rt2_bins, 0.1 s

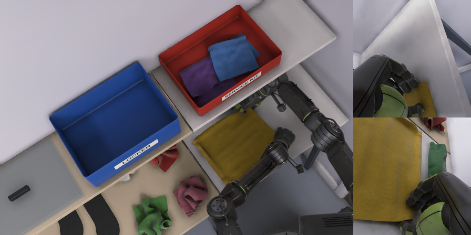R 648 -211 21, 9 -2 -100, 26 97 0, 26, tips 15 26 124, 21 67 125, 4 67 125, -12 68 122, -28 70 109. L 451 -224 19, 23 8 -97, -30 95 0, 26, tips 15 -27 124, 21 -67 125, 4 -67 125, -12 -67 122, -28 -70 109. Base. Camera 51 321 1932, 36 -13 -92, -55 -83 -10

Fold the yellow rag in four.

0 128 128 128 128 128 128 184 128 128 128 128 128 128 128 128 128 128 128 128 128 128 128 128 128 128 128 128 128 189 128 128 128 128 128 128 128 128 128 128 128 128 128 128 128 128 128 128
